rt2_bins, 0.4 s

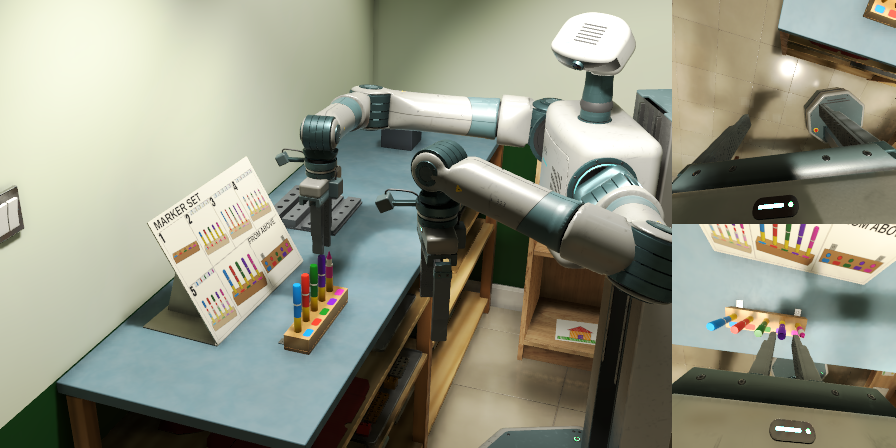R 620 -13 975, 0 0 -100, -40 -92 0, 29. L 446 453 1082, 0 0 -100, 0 -100 0, 128. Base. Camera 655 1699 1836, -3 -90 -43, -100 4 0

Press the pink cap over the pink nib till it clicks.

0 114 70 146 128 128 128 196 128 128 128 128 128 128 0 128 128 128
